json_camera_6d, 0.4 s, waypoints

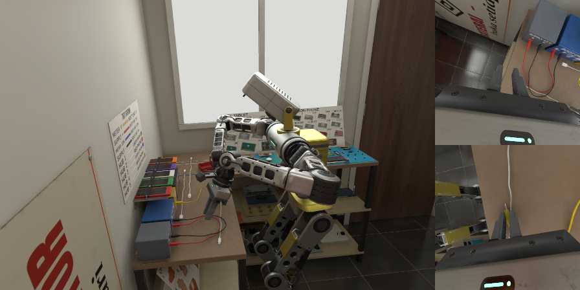R 24 262 1370, 10 99 -5, -99 10 -10, 9. L -34 238 916, -37 90 23, -22 -32 92, 21. Base. Camera 740, -6 -94 -34
{"right": {"position": [0.024, 0.262, 1.370], "rotation": [0.098, -0.058, -0.994, -0.990, 0.099, -0.103], "gripper": 0.009}, "left": {"position": [-0.034, 0.238, 0.916], "rotation": [-0.902, -0.290, -0.321, -0.223, -0.325, 0.919], "gripper": 0.021}, "base": [0.000, 0.000, 0.000]}

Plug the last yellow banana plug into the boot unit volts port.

{"right": {"position": [0.006, 0.227, 1.353], "rotation": [-0.043, -0.051, -0.998, -0.998, 0.046, 0.040], "gripper": 0.000}, "left": {"position": [-0.034, 0.238, 0.916], "rotation": [-0.902, -0.289, -0.322, -0.224, -0.325, 0.919], "gripper": 0.021}, "base": [0.000, 0.000, 0.000]}
